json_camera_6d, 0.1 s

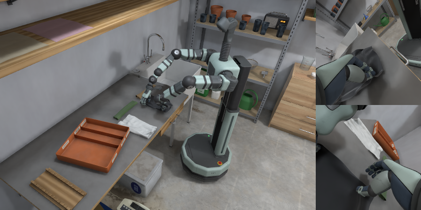R -94 -20 1864, -3 78 62, -59 49 -65, 46, tips 13 10 104, 18 69 106, 4 69 105, -11 68 103. L 46 39 1829, -1 78 63, -34 59 -74, 0, tips 8 -37 103, 17 -38 104, 1 -45 106, -10 -37 101. Base. Camera 2039, 3 -78 -62
{"right": {"position": [-0.094, -0.020, 1.864], "rotation": [0.808, 0.387, -0.444, -0.588, 0.487, -0.646], "gripper": 0.046, "thumb": [0.013, 0.010, 0.104], "index": [0.018, 0.069, 0.106], "middle": [0.004, 0.069, 0.105], "ring": [-0.011, 0.068, 0.103]}, "left": {"position": [0.046, 0.039, 1.829], "rotation": [0.942, 0.218, -0.256, -0.336, 0.586, -0.737], "gripper": 0.000, "thumb": [0.008, -0.037, 0.103], "index": [0.017, -0.038, 0.104], "middle": [0.001, -0.045, 0.106], "ring": [-0.010, -0.037, 0.101]}, "base": [0.000, 0.000, 0.000]}

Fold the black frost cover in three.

{"right": {"position": [-0.094, -0.014, 1.864], "rotation": [0.808, 0.388, -0.444, -0.589, 0.486, -0.646], "gripper": 0.046, "thumb": [0.013, 0.010, 0.104], "index": [0.018, 0.068, 0.105], "middle": [0.004, 0.069, 0.105], "ring": [-0.011, 0.069, 0.103]}, "left": {"position": [0.046, 0.039, 1.830], "rotation": [0.942, 0.217, -0.255, -0.334, 0.585, -0.739], "gripper": 0.000, "thumb": [0.018, -0.070, 0.082], "index": [0.015, -0.020, 0.093], "middle": [0.004, -0.033, 0.099], "ring": [-0.009, -0.035, 0.100]}, "base": [0.000, 0.000, 0.000]}
